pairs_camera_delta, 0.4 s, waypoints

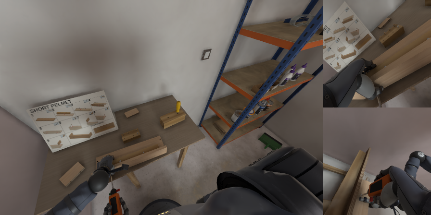R -226 469 571, -44 -67 60, -87 15 -48, 35, tips 4 20 123, 22 68 125, 5 73 125, -12 76 121, -27 69 109. L -275 343 668, -1 68 73, 40 68 -62, 52, tips 13 -23 124, 21 -89 125, 4 -91 126, -13 -92 122, -27 -92 108. Base. Camera 1603, 0 -69 -72

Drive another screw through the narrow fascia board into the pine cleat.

R: position x=-4 y=-12 z=+8 rotation rx=-0.9 ry=-0.3 rz=+1.0 grip=-15 thumb thumb_x=+13 thumb_y=+35 thumb_z=-11 index index_x=-2 index_y=-14 index_z=-4 middle middle_x=+0 middle_y=-11 middle_z=-3 ring ring_x=+0 ring_y=-5 ring_z=+0 little little_x=+0 little_y=+0 little_z=+0 | L: position x=+8 y=+9 z=-5 rotation rx=-0.8 ry=+0.2 rz=-0.8 grip=-15 thumb thumb_x=+7 thumb_y=-42 thumb_z=-19 index index_x=-1 index_y=+37 index_z=-7 middle middle_x=+0 middle_y=+24 middle_z=-4 ring ring_x=+1 ring_y=+8 ring_z=+0 little little_x=+0 little_y=+4 little_z=+1 | base forward=+0 left=+0 turn_left=+0.0
